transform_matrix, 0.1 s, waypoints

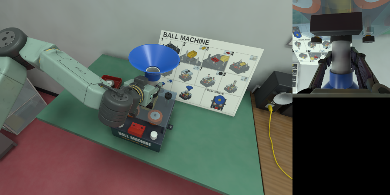R 540 -474 176, 78 -46 -42, 51 86 0, 47. Base. Camera 131 -409 556, 66 -7 -75, -8 -100 3
matrix: -0.362 0.508 0.781 0.540 0.213 0.861 -0.461 -0.474 -0.907 0.000 -0.420 0.176; gripper: 0.047
base: 0.000 0.000 0.000

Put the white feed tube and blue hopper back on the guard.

matrix: -0.370 0.514 0.774 0.540 0.224 0.858 -0.463 -0.474 -0.901 0.002 -0.433 0.168; gripper: 0.038
base: 0.000 -0.001 0.000
